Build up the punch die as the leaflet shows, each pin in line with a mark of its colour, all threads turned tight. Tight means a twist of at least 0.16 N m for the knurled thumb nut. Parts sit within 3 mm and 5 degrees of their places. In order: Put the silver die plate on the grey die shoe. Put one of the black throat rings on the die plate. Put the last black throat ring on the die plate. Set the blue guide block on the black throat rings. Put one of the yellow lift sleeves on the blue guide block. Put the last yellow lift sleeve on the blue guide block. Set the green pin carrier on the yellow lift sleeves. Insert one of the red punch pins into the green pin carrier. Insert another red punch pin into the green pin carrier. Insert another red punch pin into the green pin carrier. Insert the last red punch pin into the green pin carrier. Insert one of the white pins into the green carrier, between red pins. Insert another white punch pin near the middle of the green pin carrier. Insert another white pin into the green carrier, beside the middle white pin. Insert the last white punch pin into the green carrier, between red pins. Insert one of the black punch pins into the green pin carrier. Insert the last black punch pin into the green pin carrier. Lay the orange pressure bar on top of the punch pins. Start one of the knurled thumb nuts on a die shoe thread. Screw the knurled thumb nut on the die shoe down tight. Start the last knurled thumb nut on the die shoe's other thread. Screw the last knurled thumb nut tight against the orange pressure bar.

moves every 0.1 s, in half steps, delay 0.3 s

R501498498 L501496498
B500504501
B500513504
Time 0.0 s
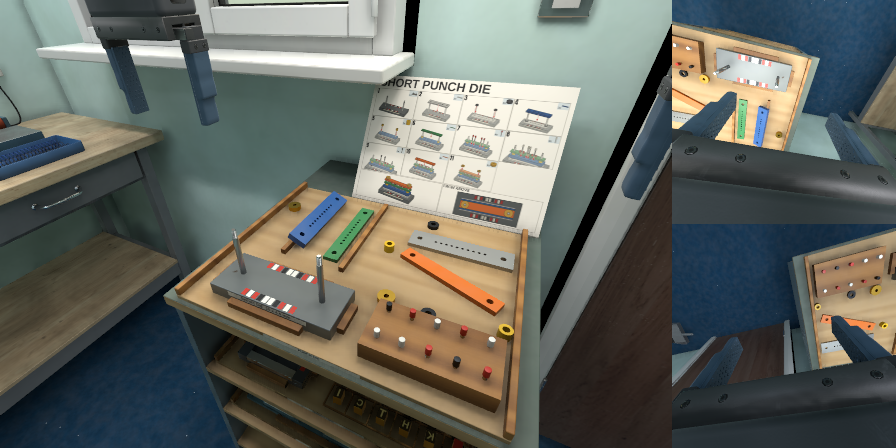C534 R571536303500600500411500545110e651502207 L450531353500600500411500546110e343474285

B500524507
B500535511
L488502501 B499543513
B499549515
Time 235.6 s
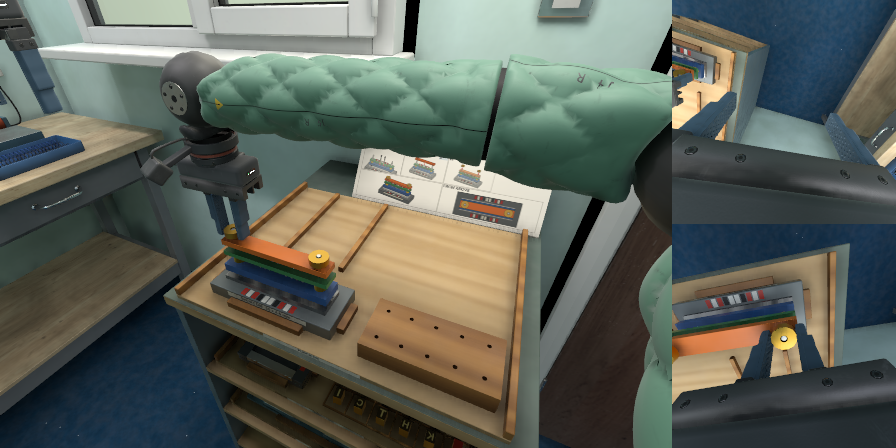C534 R457580360500600500413500549029e567526299 L393531369500600500407500537110e293474290

R501496498500604500500e487476499
R501496498500604500500
R501496498499604498500
R501496498499604498500e483468499
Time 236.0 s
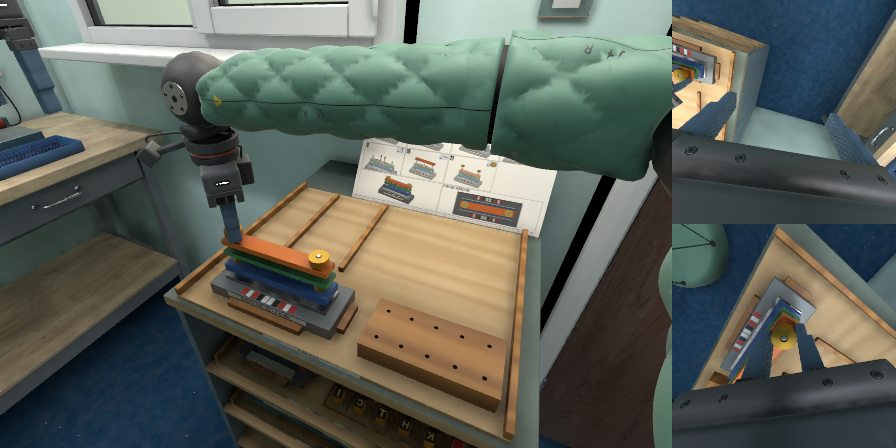C534 R457580360499600500472500596029e567519297 L393531369500600500407500537110e293474290

R501496498502604499500
R501496498502604499500
R501496498500604500500e480468497
R501496498500604500500
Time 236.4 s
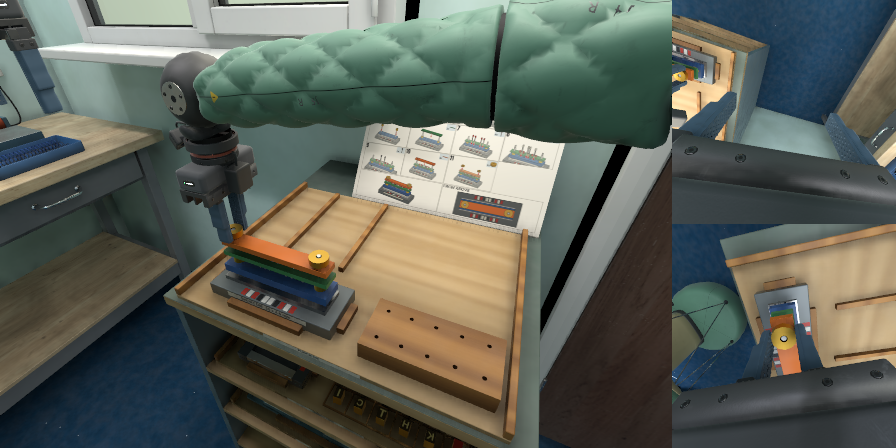C534 R457580360500600500549500587027e565512295 L393531369500600500407500537110e293474290

R501496498500602500500
R501496498500604500500e476464494
R501496498500606500500
R501496498500606500500
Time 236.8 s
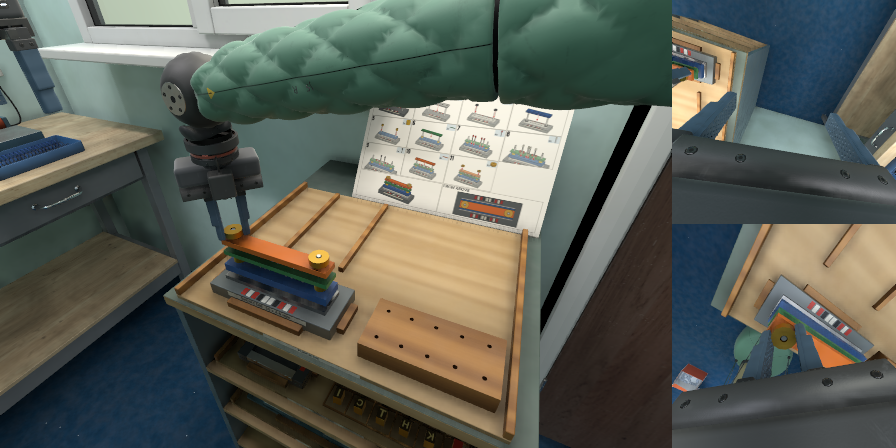C534 R457580360500600500596500527027e562503293 L393531369500600500407500537110e293474290

R501496498500606500500
R501496498500602500500e465458493
R501496498500604500500
R501496498500602500500
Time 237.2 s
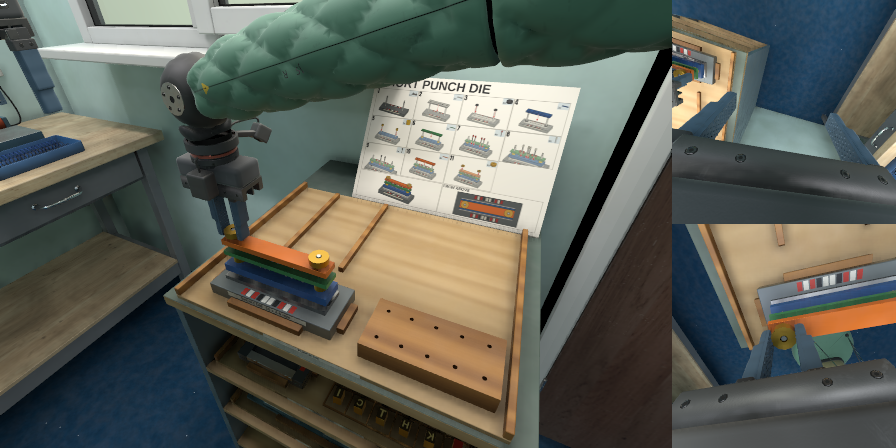C534 R457580360500600500587500450027e558494290 L393531369500600500407500537110e293474290

R501496498500602500500
R501496498500586500500
R501494498500566500500
R501494498500536500500
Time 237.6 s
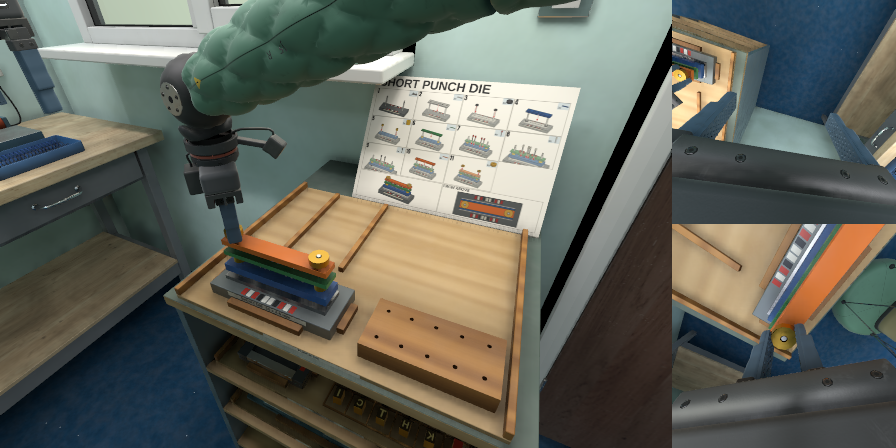C534 R457580360500600500525500403027e552483286 L393531369500600500407500537110e293474290

R501494498500512500511
hold
hold
hold
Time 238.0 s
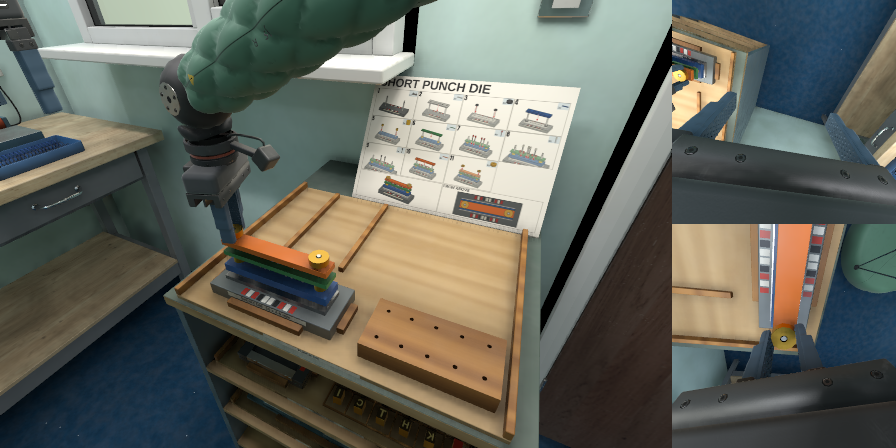C534 R457580360500600501485500401027e546476284 L393531369500600500407500537110e293474290

hold
hold
R501498498500472500500
R501498498500440500500
R501498498500418500500
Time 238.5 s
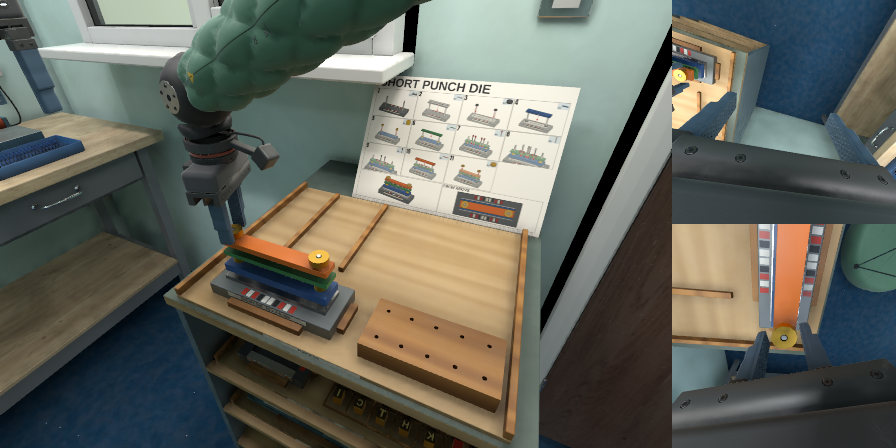C534 R457580361500600500485500401038e546476283 L393531369500600500407500537110e293474290

R501498498500406500500e524552526
R501498498500396500500
R499496498500396500500
R501498498500396500500
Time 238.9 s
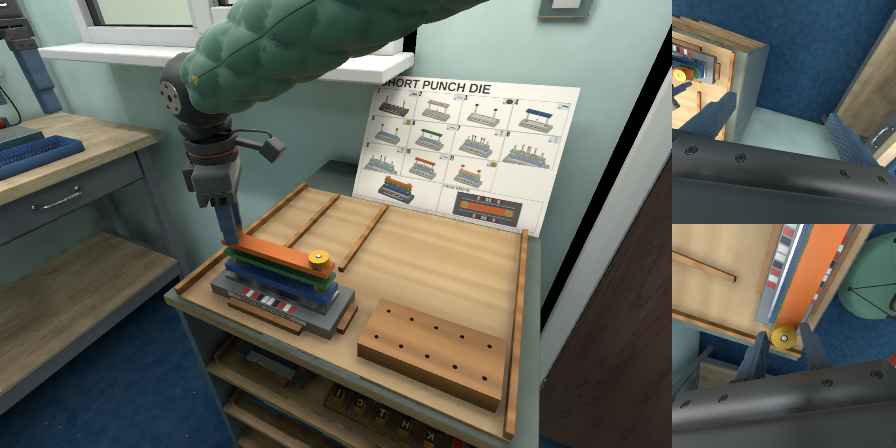C534 R457580361500600500523500403038e551482286 L393531369500600500407500537110e293474290

R501498498500398500500
R501498496500394500500e517552522
R501498498501396502500
R501496498501398502500
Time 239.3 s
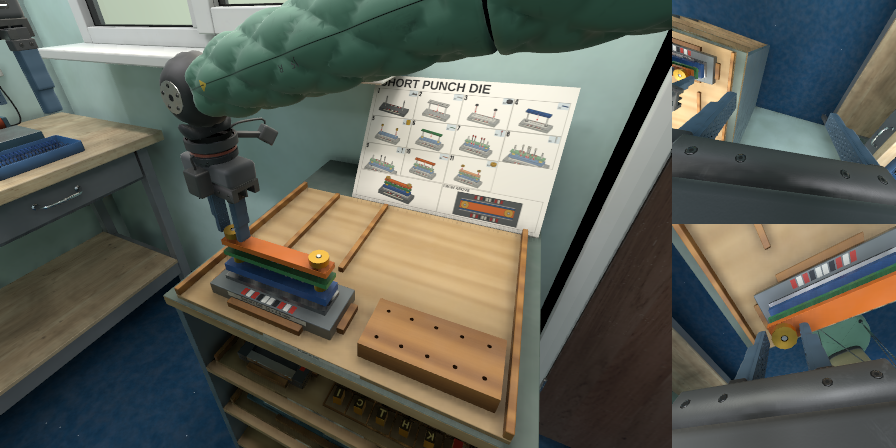C534 R457580361500600500585500447038e557493290 L393531369500600500407500537110e293474290

R501498498502398499500e509546518
R499498498502396499500
R499496496500398500500
R501498496500396500500e505546517
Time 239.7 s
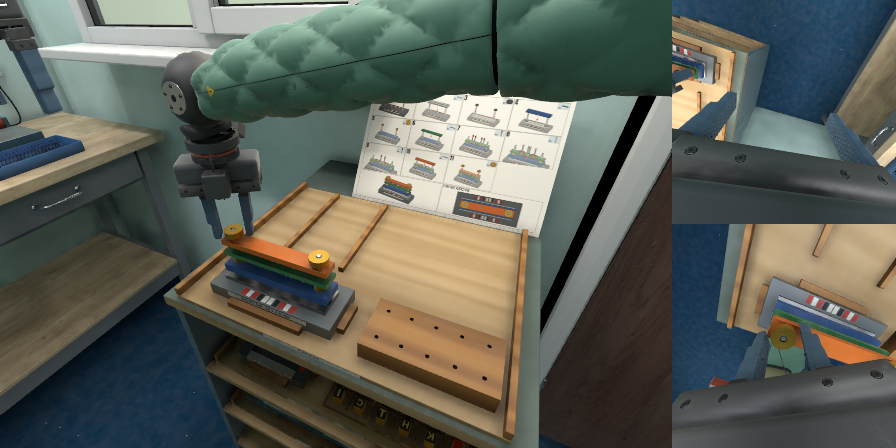C534 R457580361500600500597500524038e562503293 L393531369500600500407500537110e293474290

R501498498500396500500
R501498498500398500500
R501496498500398500500e502538514
R501496498500398500500
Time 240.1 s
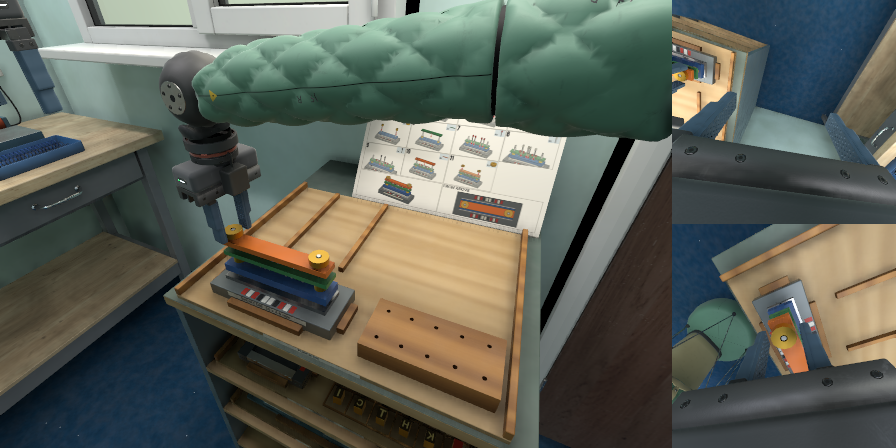C534 R457580361500600500550500586038e565511295 L393531369500600500407500537110e293474290

R501498498500398500500
R501498498500396500500e499536513
R501498498500398500500
R501496498500396500500
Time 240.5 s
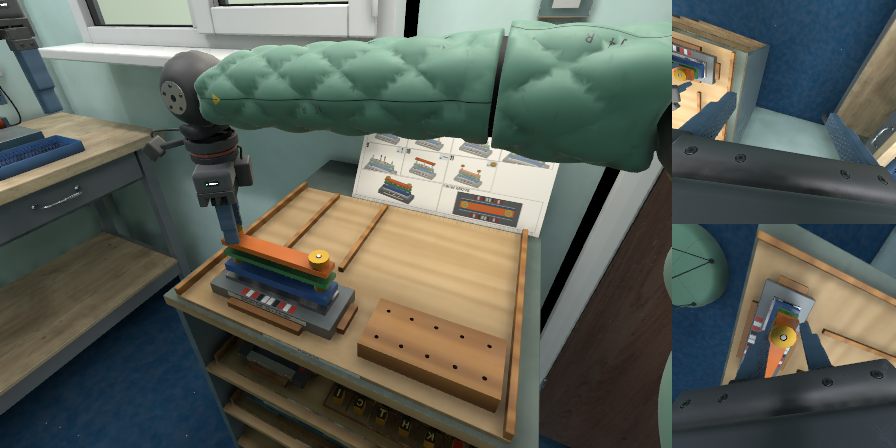C534 R457580361500600500475500597038e566518297 L393531369500600500407500537110e293474290

R501498498500396500500e497532511
R501498498500396500500
R499498496500400500500
R499496496500416500500
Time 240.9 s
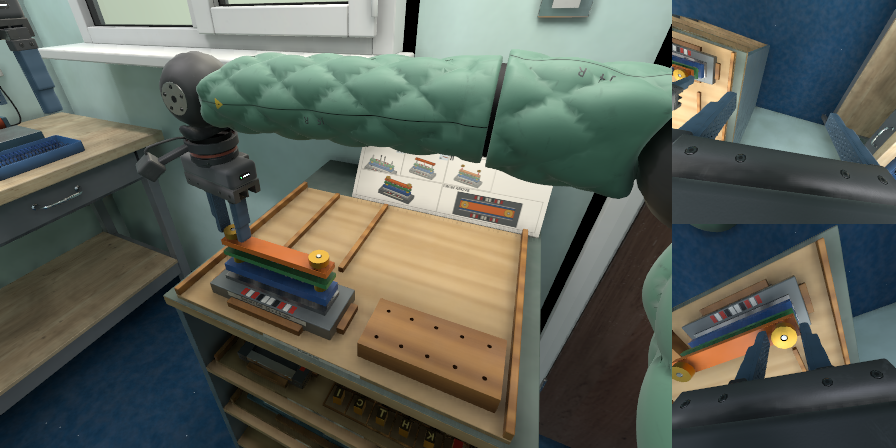C534 R457580361500600500414500551038e567525299 L393531369500600500407500537110e293474290

R501498498500436500500e494518508
R501498498500464500500
R501498498
hold
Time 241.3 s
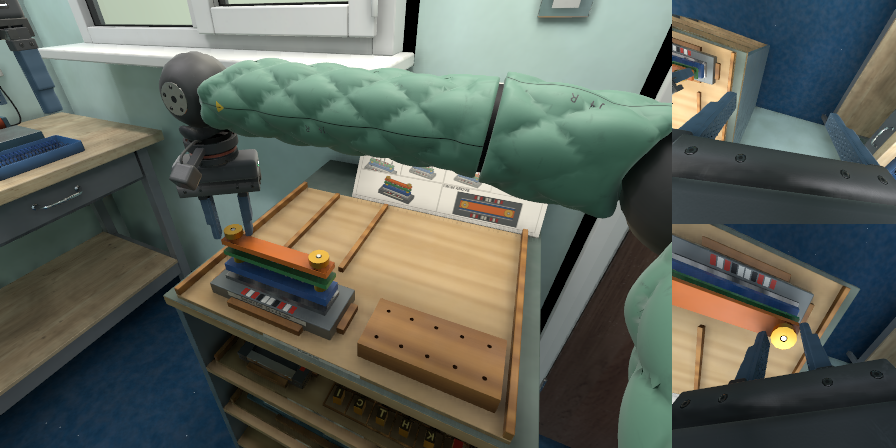C534 R457580360500600500402500479038e568531300 L393531369500600500407500537110e293474290

hold
R501498498501500502478
hold
hold
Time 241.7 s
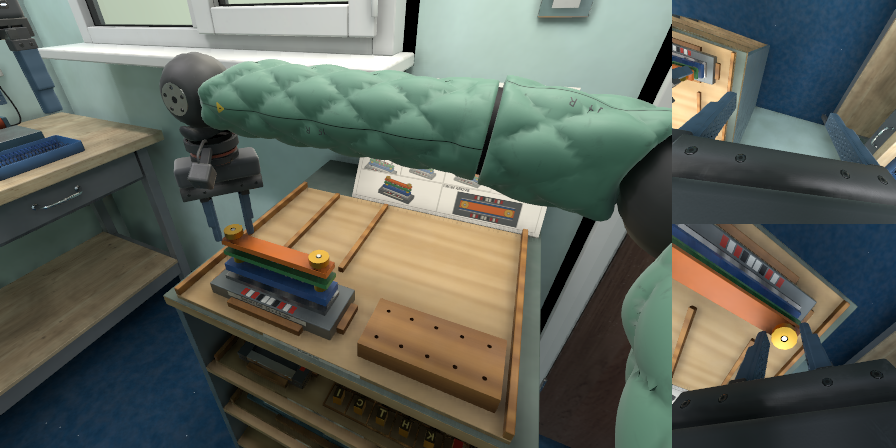C534 R457580361500600500407500464038e568531300 L393531369500600500407500537110e293474290

R501496498
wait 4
R501496498500528500500
R501496498500560500500
R501496498500582500500
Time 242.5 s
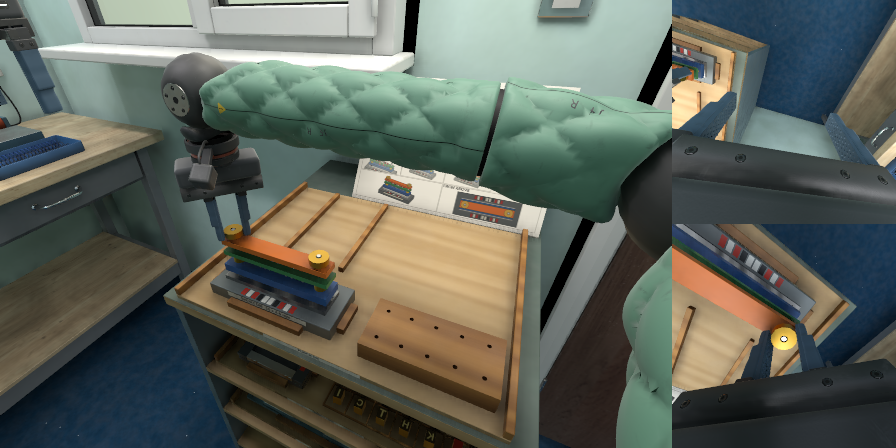C534 R457581361499600500407499464029e568531300 L393531369500600500407500537110e293474290

R501496498499594498500e492478500
R501496498499602498500
R501496498500606500500
R501496498500606500500e491476498
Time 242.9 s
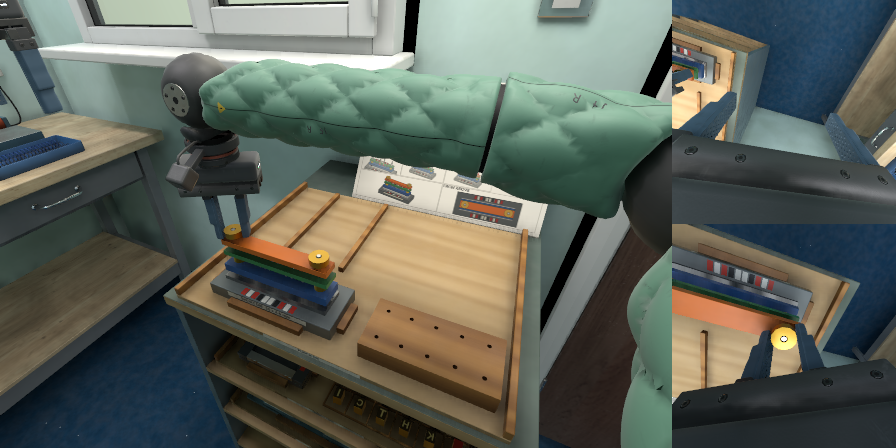C534 R457581361499600500400499502029e568530299 L393531369500600500407500537110e293474290

R501496498500602500500
R501496498500604500500
R501496498500604500500
R501496498500604500500e487470498
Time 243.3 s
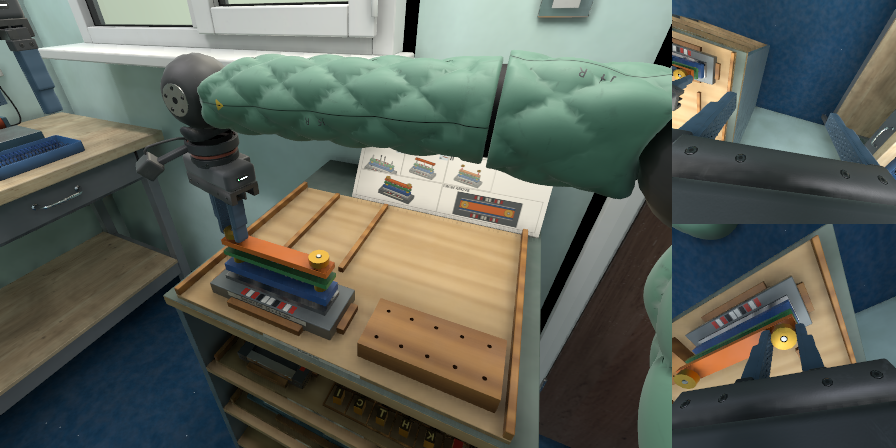C534 R457581361500600500431500572029e567523298 L393531369500600500407500537110e293474290

R501496498500604500500
R501496498500602500500
R501494498500604500500
R501494498499604498500e480466497
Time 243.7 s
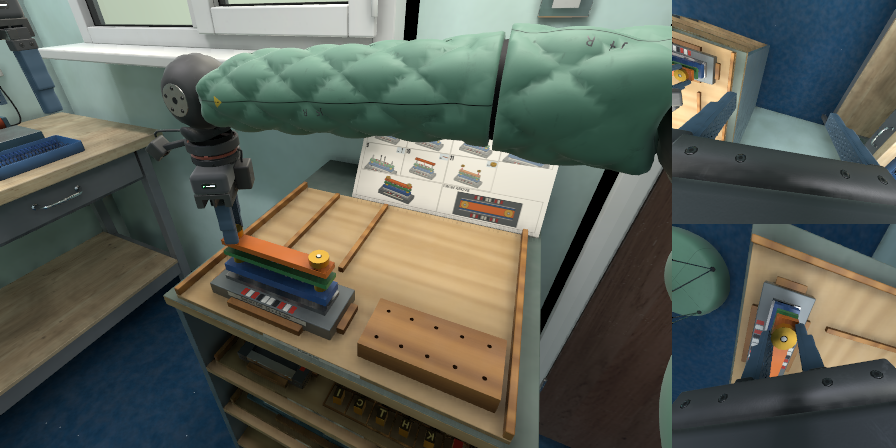C534 R457581360499600500503500600029e566516296 L393531369500600500407500537110e293474290

R501494498500602500500
R501494498500604500500
R501494498500604500500e478464496
R501494498500604500500
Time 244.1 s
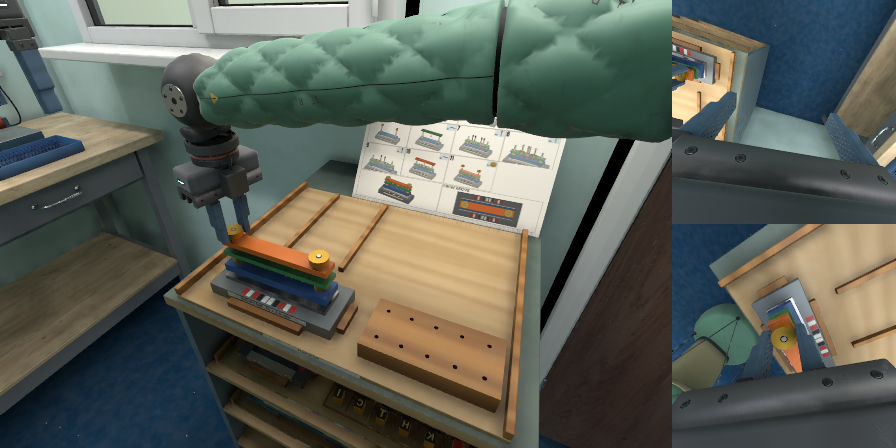C534 R457581360500600500573500569029e564509294 L393531369500600500407500537110e293474290

R501494498500604500500
R501494498500602500500e474464495
R501494498500604500500
R501494498500604500500
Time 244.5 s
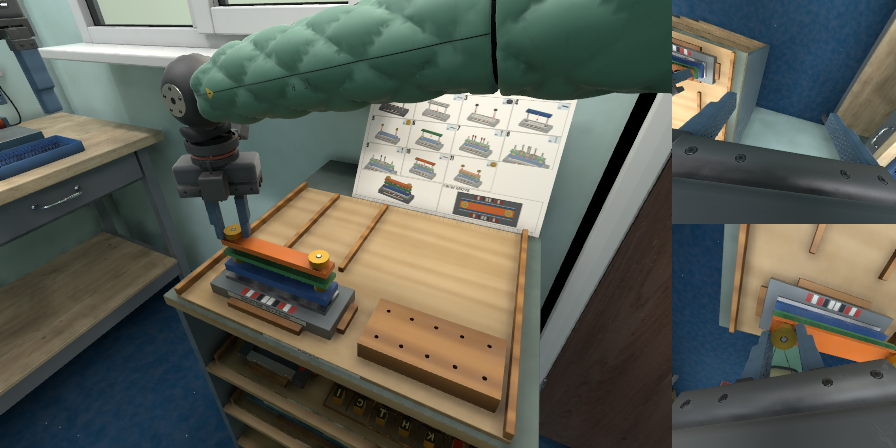C534 R457581360500600500600500496029e561500292 L393531369500600500407500537110e293474290

R501494498500602500500e465458493
R501494498500602500500
R501494498499600498500
R501494498499584498500
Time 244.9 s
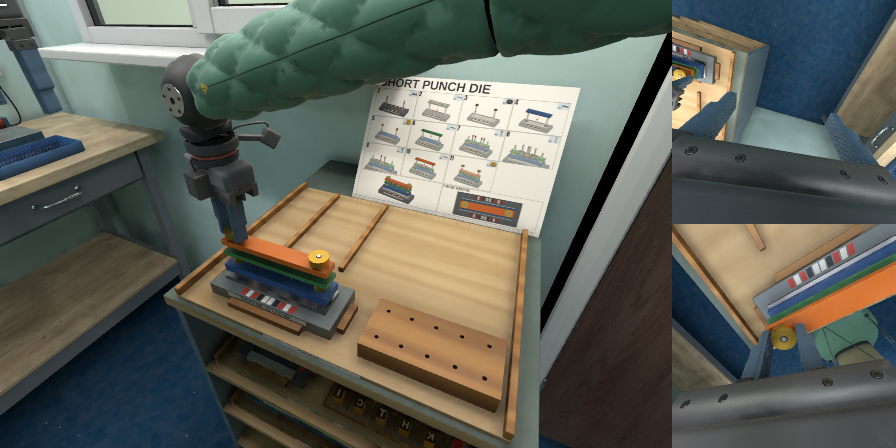C534 R457581360500600500568500426029e556490289 L393531369500600500407500537110e293474290

R501494498500566500500
R501494498500538500500
R501494498500512500510
R501494498500502500509
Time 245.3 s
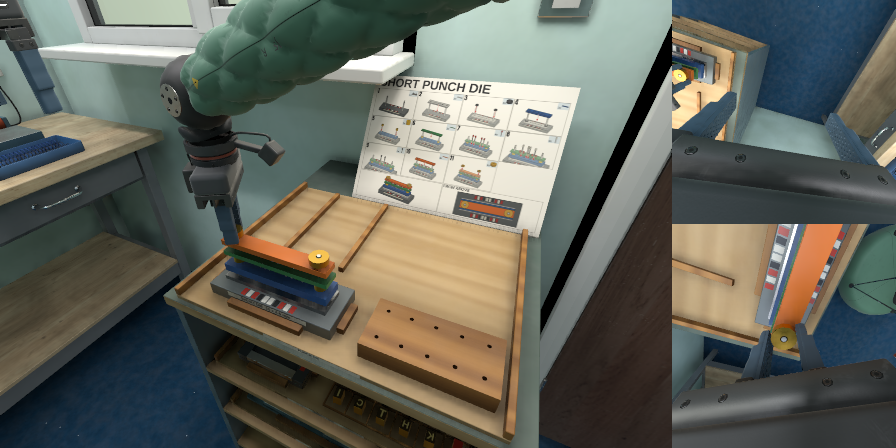C534 R457581360500600500502500400029e549480285 L392531369500600500407500537110e293474290

hold
hold
hold
hold
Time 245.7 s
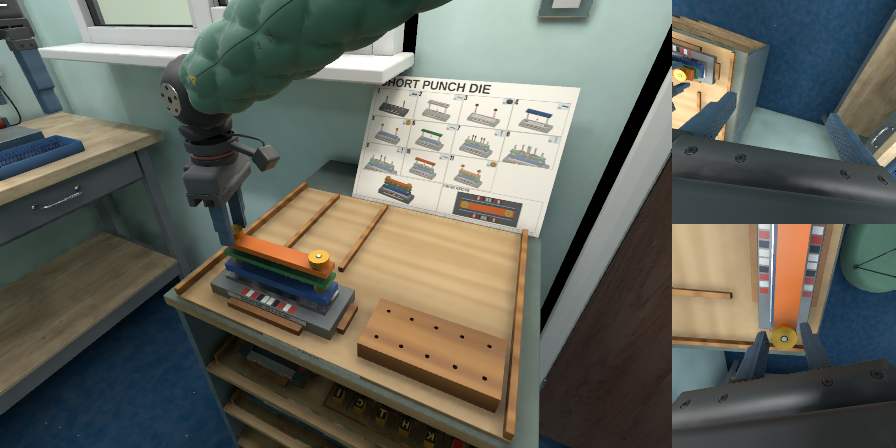C534 R457581361500600500485500401039e547477284 L393531369500600500407500537110e293474290

R501496498500472500500
R501496498500440500500
R501498498500418500500
R501498498501404502500e527554523
R501498498501398502500
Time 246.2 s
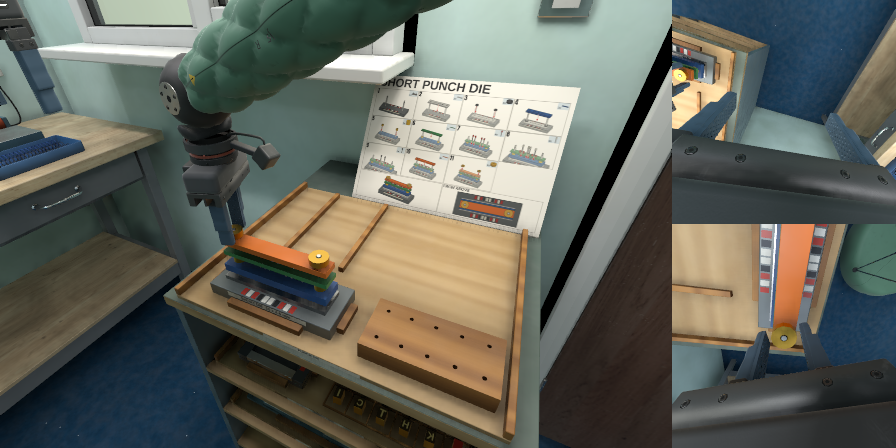C534 R457580360500600500494500400038e548479285 L392531369500600500407500537110e293474290

R501498498502394499500
R501498498502398499500
R501498498500396500500
R501498498500398500500e514550521
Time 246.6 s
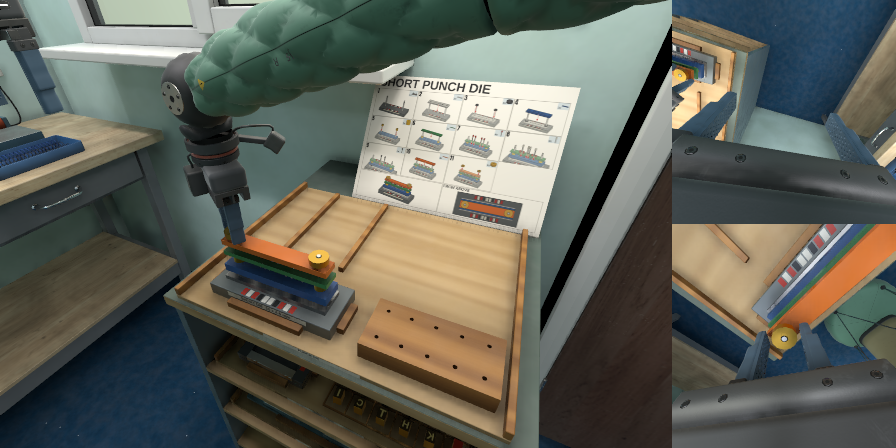C534 R457580361500600500560500420038e555489288 L393531369500600500407500537110e293474290

R501498498500396500500
R501496496500396500500
R501498496500394500500
R501498498500396500500e507544517
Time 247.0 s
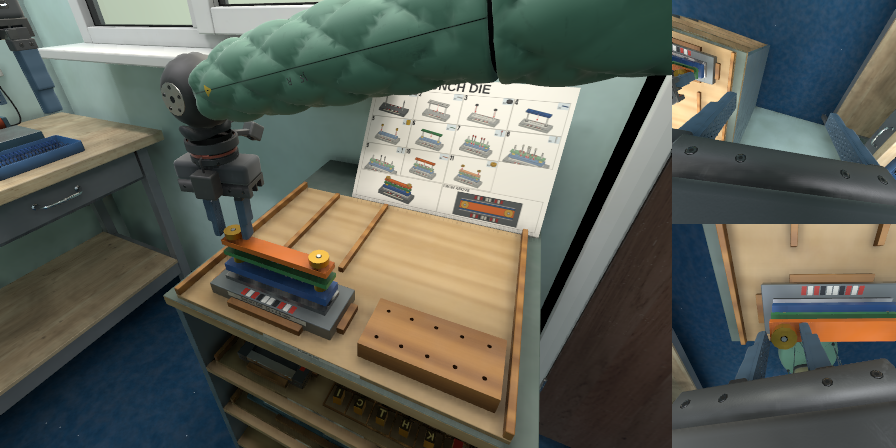C534 R457581361500600500599500486038e560499292 L393531369500600500407500537110e293474290

R499498498500398500500
R499496498500398500500
R501496498501394502500e506542515
R501498498501394502500
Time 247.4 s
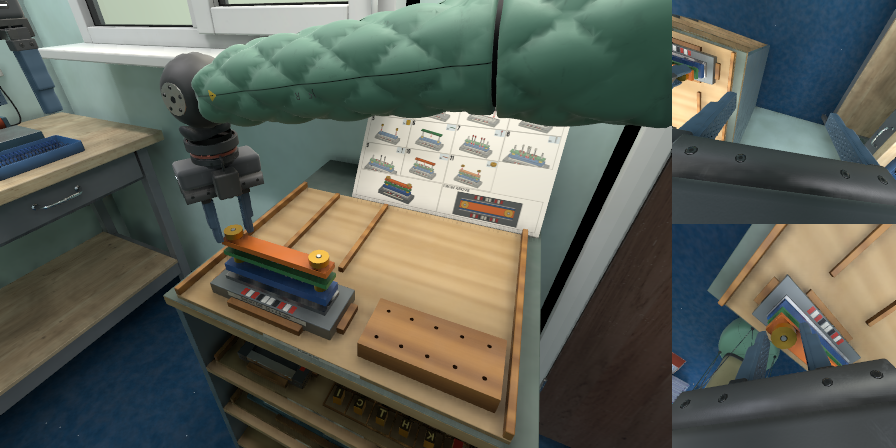C534 R457581361500600500579500561038e564508294 L393531369500600500407500537110e293474290

R501498498500400500500
R501498498500416500500
R501498498500434500500
R501498496502462499500
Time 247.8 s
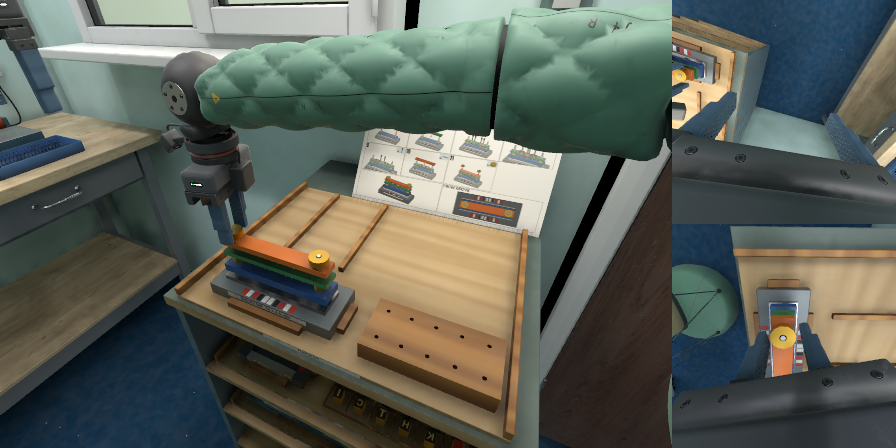C534 R457580361500600500512500599038e566516296 L393531369500600500407500537110e293474290

hold
hold
R501498498500500500478
hold
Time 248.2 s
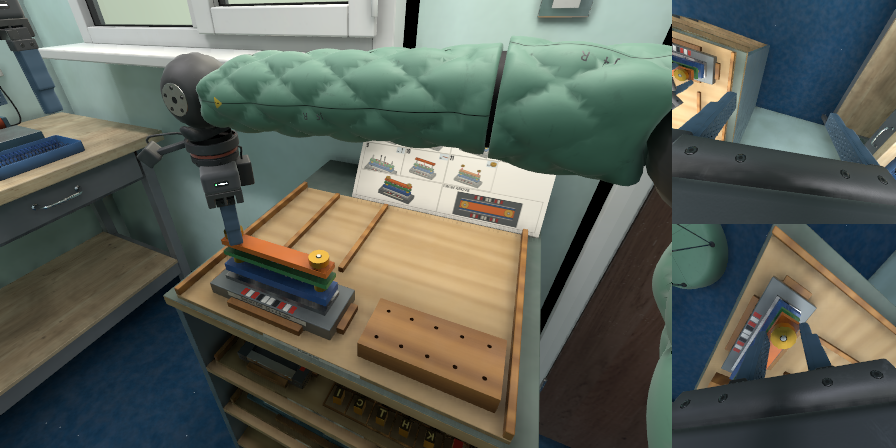C534 R457581361500600500464500593038e567521298 L393531369500600500407500537110e293474290

hold
hold
hold
hold
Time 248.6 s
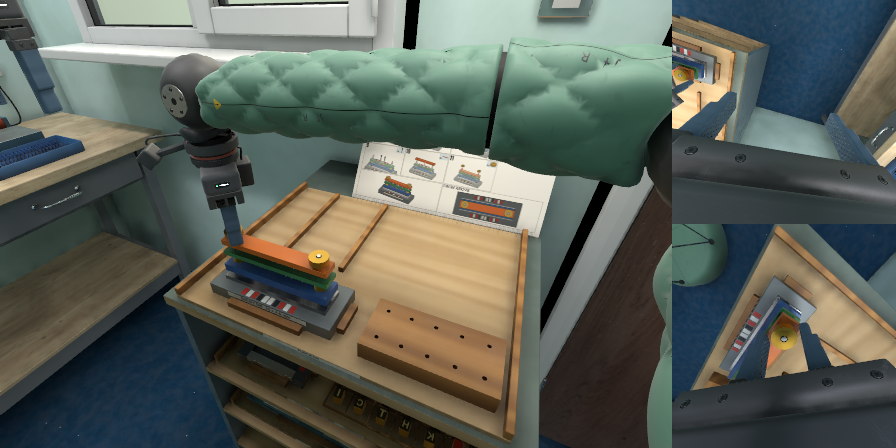C534 R457581361500600500463500593030e567521298 L393531369500600500407500537110e293474290

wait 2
R501496498500530500500e492494502
R501496498500562500500
R501496498500584500500
R501496498500596500500e487474499
R501496498500602500500
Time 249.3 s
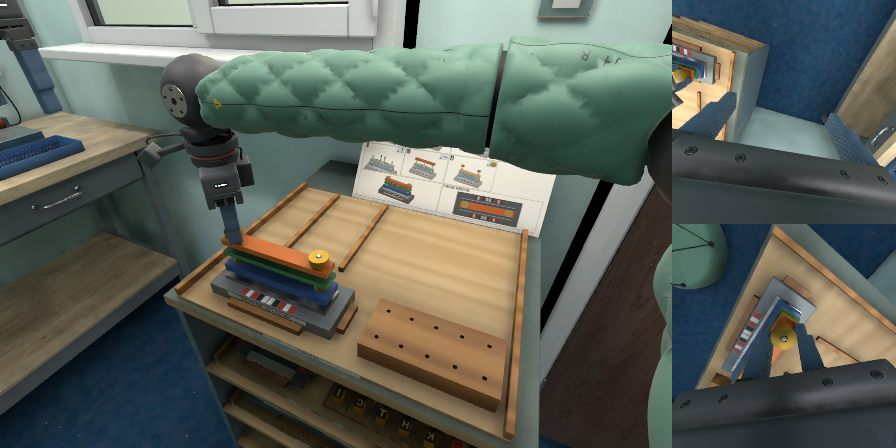C534 R457581361500600500471500596029e566520297 L393531369500600500407500537110e293474290

R501496498500604500500
R501496498500606500500e484470496
R501496498500606500500
R501496498500606500500
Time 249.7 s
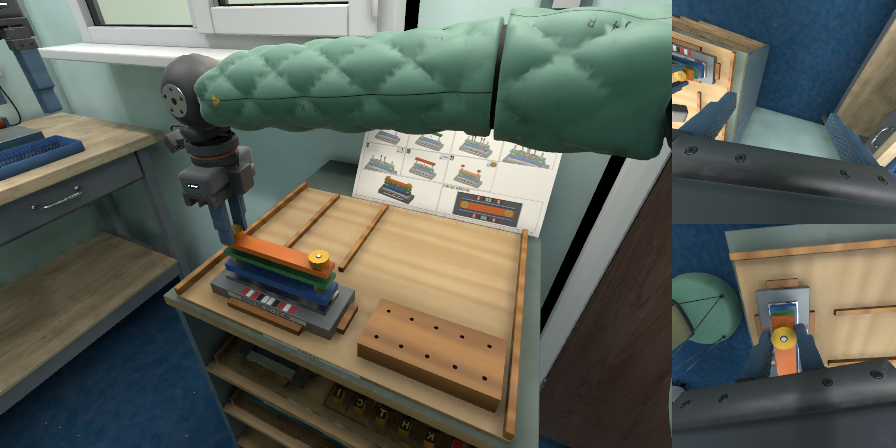C534 R457581360500600500540500592029e565513296 L393531369500600500407500537110e293474290

R501496498500606500500e478464496
R501496498500606500500
R501496498500606500500
R501494498500606500500
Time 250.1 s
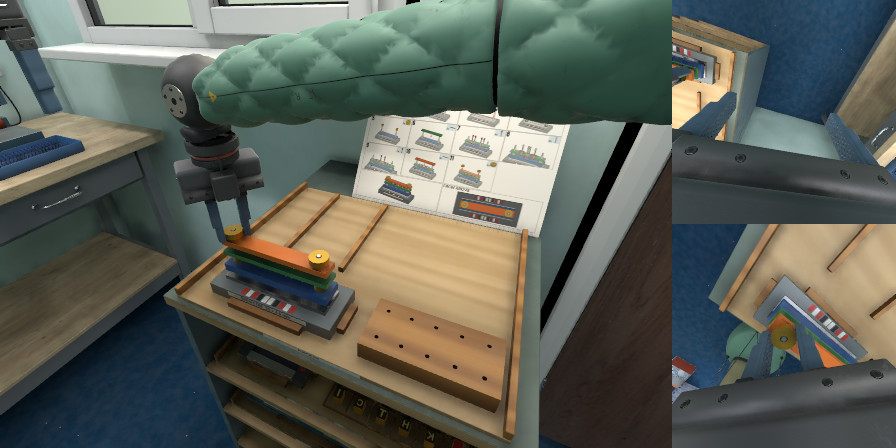C534 R457581360500600500593500536029e563506294 L393531369500600500407500537110e293474290

R501494498499600498500e469460494
R501494498499584498500
R501494498500570500500
R502494499500552500500
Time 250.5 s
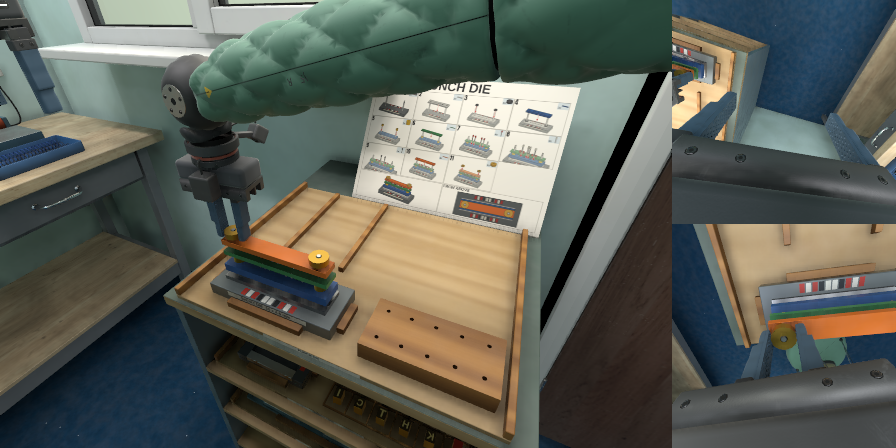C534 R457581360499600500590501457029e559496291 L393531369500600500407500537110e293474290

R501494498500538500500
R501494498502526499500
R501494498500520500500
R501494498500514500500
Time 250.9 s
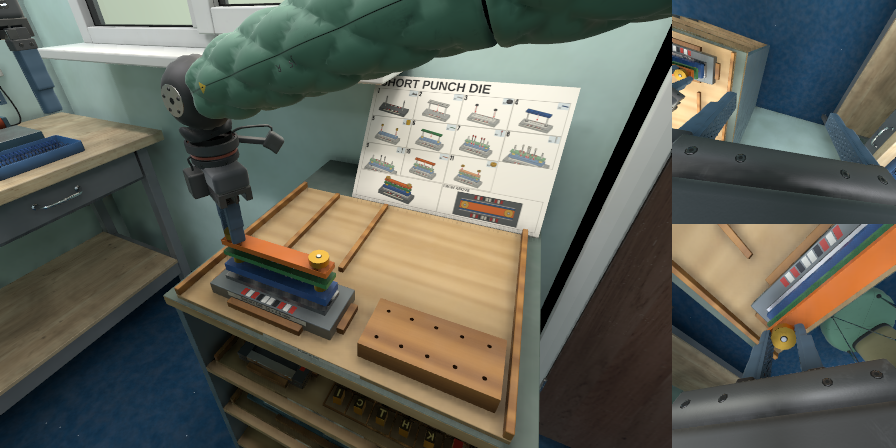C534 R457581360500600500555500416027e555489288 L393531369500600500407500537110e293474290

R501494498500510500500
R501494498500508500500
R501494498502506499500
R501494498500504500500
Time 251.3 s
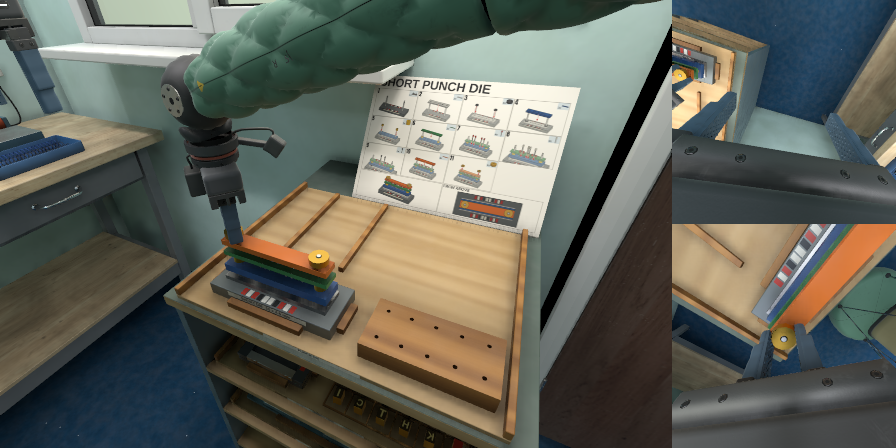C534 R457581360500600500540500408027e554487288 L393531369500600500407500537110e293474290

hold
hold
R501494498500514500500
R501494498500528500500
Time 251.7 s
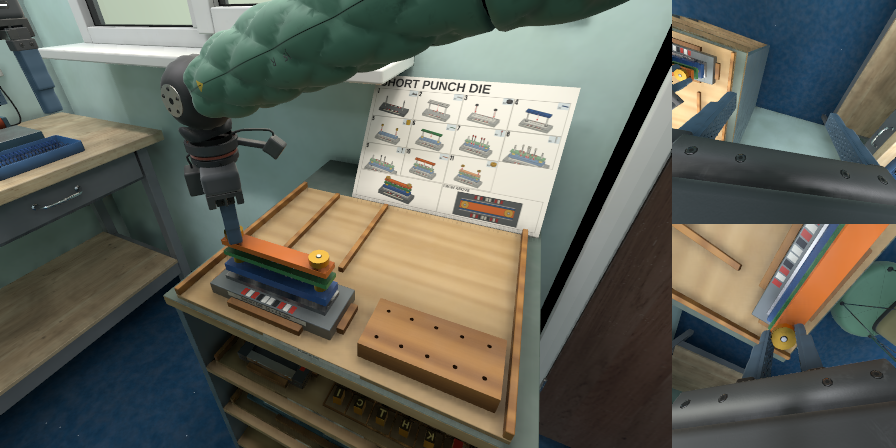C534 R457581360500600500536500407027e553486287 L393531369500600500407500537110e293474290

R501494498500526500500
R501494498500520500500
R501494498500516500500
R501494498500512500500
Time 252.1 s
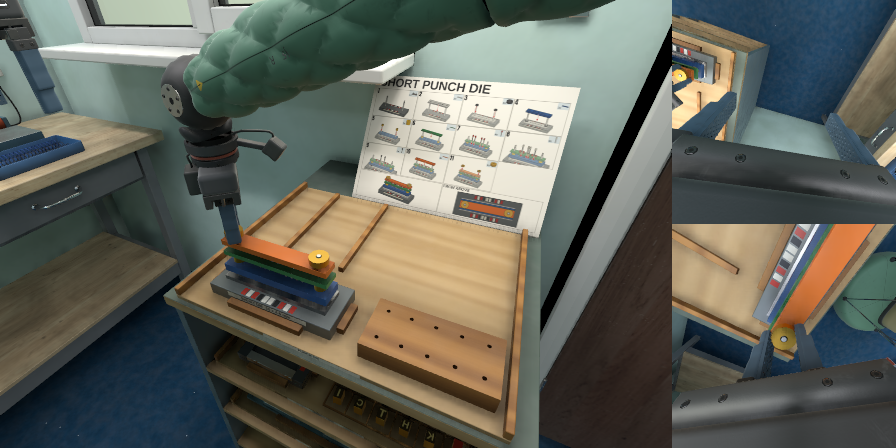C534 R457581360500600500526500403027e552485287 L393531369500600500407500537110e293474290

R501494498500508500500
R501494498500506500500
hold
hold
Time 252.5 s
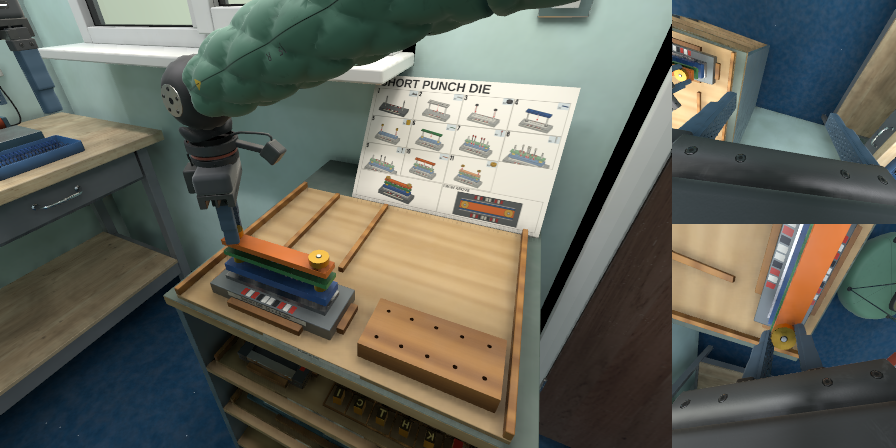C534 R457581360500600500514500401027e551483286 L393531369500600500407500537110e293474290

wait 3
R501492498
hold
hold
R501492498500516500500
R501492498500528500500
R501492498500528500500
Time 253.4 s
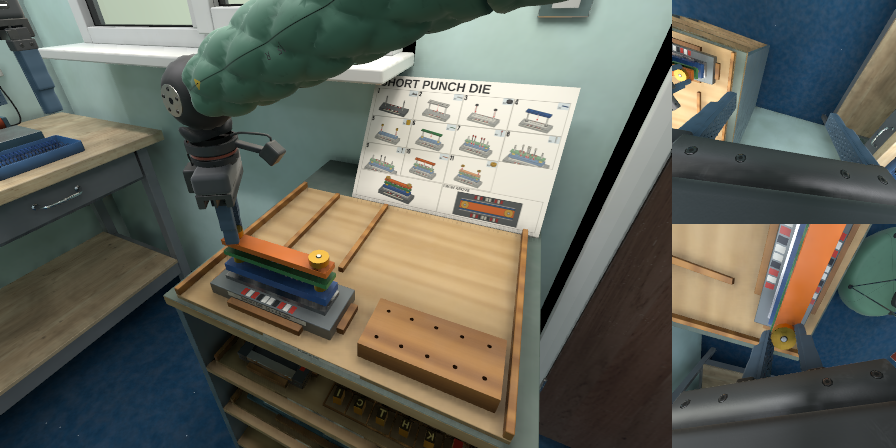C534 R457581360500600500511500401027e551483286 L393531369500600500407500537110e293474290

R501492498500522500500
R501492498500516500500
R501492498500512500500
R501492498500510500500
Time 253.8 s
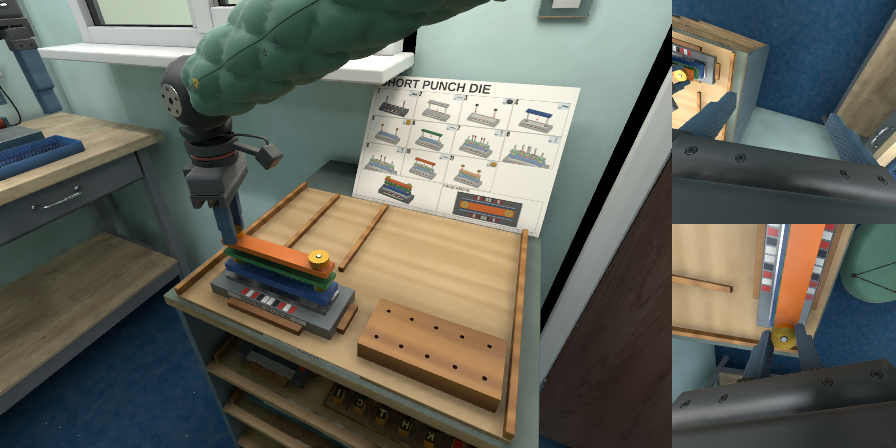C534 R457581360500600500494500400027e549480285 L393531369500600500407500537110e293474290

R501492498500508500500
hold
hold
R501492498500510500500
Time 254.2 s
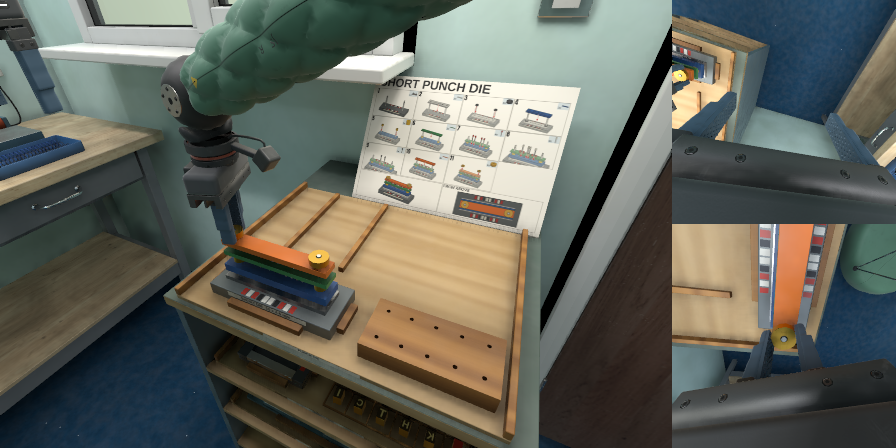C534 R457581360500600500486500401027e548479285 L393531369500600500407500537110e293474290

R501492498500516500500
R501492498500516500500
R501492498500514500500
R501492498500510500500
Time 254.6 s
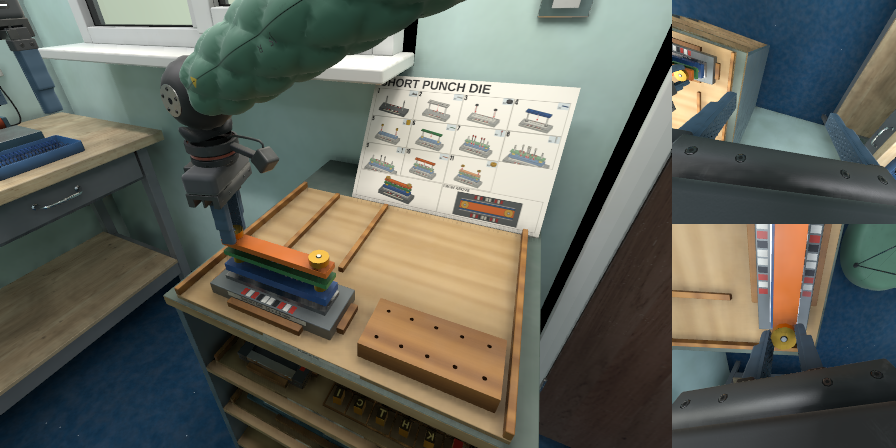C534 R457581360500600500481500402027e548478285 L393531369500600500407500537110e293474290

R501492498500508500500
hold
hold
R501492498500502500515
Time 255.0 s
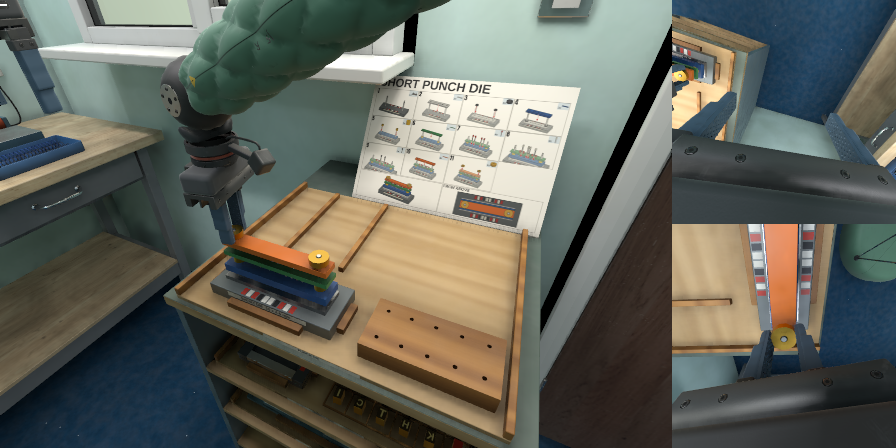C534 R457581360500600500474500403027e547477284 L393531369500600500407500537110e293474290

hold
hold
hold
hold
hold
